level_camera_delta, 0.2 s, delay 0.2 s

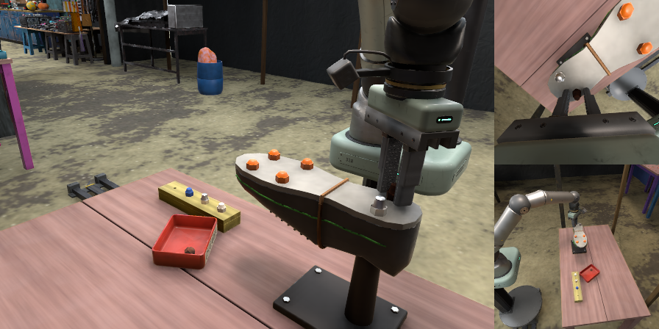R 188 215 426, 0 100 0, -23 0 97, 27. Base. Camera 430, 1 40 92, 100 -2 0

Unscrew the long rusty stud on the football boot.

R500500500500603500500 B500500500
